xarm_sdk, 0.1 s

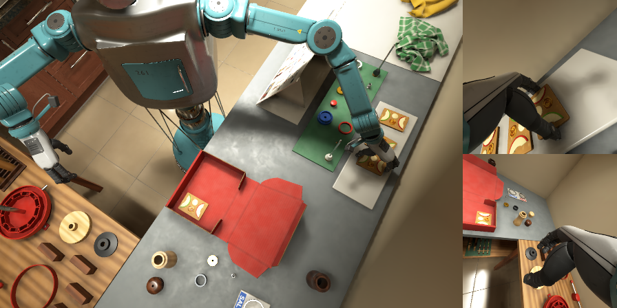R 451 -218 301, -4 -1 -100, 96 27 -4, 62, tips 15 8 124, 21 85 125, 4 85 125. L 405 741 23, 0 1 -100, -55 -84 -1, 92, tips 15 7 124, 21 -100 125, 4 -100 125. Base. Camera 712 312 984, -36 -8 -93, 2 99 -10
right.set_servo_cartesian([451.2, -217.8, 301.4, -177.4, 0.2, 105.7])
right.set_gripper_position(550)
right.move_thumb(15.0, 8.2, 124.3)
right.move_index(21.0, 85.2, 125.0)
right.move_middle(3.9, 85.3, 125.3)
left.set_servo_cartesian([405.4, 741.1, 23.3, -179.4, 0.1, -33.2])
left.set_gripper_position(815)
left.move_thumb(15.2, 6.9, 124.0)
left.move_index(21.0, -100.0, 124.8)
left.move_middle(3.9, -100.3, 124.7)
base.move(0.0, 0.0, 0.0)

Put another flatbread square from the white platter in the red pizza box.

right.set_servo_cartesian([451.3, -217.5, 301.3, -177.4, 0.2, 105.7])
right.set_gripper_position(553)
right.move_thumb(15.1, 8.0, 124.2)
right.move_index(21.0, 85.4, 125.0)
right.move_middle(4.0, 85.5, 125.3)
left.set_servo_cartesian([404.3, 740.2, 20.9, -179.9, 0.1, -33.2])
left.set_gripper_position(678)
left.move_thumb(15.3, 2.1, 125.1)
left.move_index(21.0, -95.2, 125.9)
left.move_middle(3.9, -97.9, 125.8)
base.move(0.1, -0.2, 0.0)
